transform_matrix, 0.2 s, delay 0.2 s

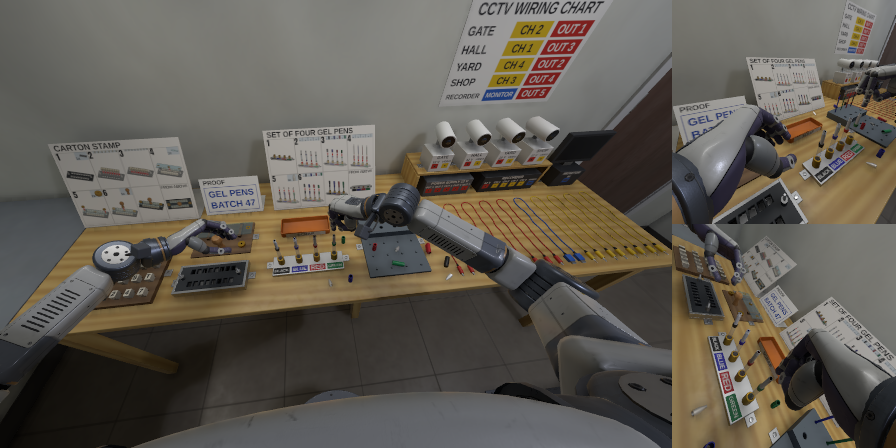R 541 -56 168, 14 25 -96, 69 67 27, 0, tips 21 44 80, 18 47 124, 6 43 75, -10 40 66, -22 38 60. L 532 241 154, 3 -73 -68, -92 25 -30, 24, tips 15 -27 124, 21 -66 126, 4 -66 126, -12 -67 122, -27 -69 109. Base. Head -7 49. Camera 128 -10 654, 66 -8 -75, -12 -99 0
right matrix: -0.708 0.693 0.135 0.541 0.702 0.668 0.248 -0.056 0.081 0.270 -0.959 0.168; gripper: 0.000; thumb: 0.021 0.044 0.080; index: 0.018 0.047 0.124; middle: 0.006 0.043 0.075; ring: -0.010 0.040 0.066; little: -0.022 0.038 0.060
left matrix: -0.391 -0.920 0.029 0.532 -0.635 0.247 -0.732 0.241 0.667 -0.304 -0.680 0.154; gripper: 0.024; thumb: 0.015 -0.027 0.124; index: 0.021 -0.066 0.126; middle: 0.004 -0.066 0.126; ring: -0.012 -0.067 0.122; little: -0.027 -0.069 0.109
base: 0.000 0.000 0.000
head: -0.120 0.849

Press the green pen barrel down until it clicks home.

right matrix: -0.710 0.691 0.140 0.541 0.699 0.667 0.258 -0.056 0.085 0.281 -0.956 0.160; thumb: 0.022 0.045 0.080; index: 0.018 0.049 0.125
left matrix: -0.391 -0.920 0.029 0.532 -0.635 0.247 -0.732 0.241 0.667 -0.304 -0.681 0.154; middle: 0.004 -0.066 0.125
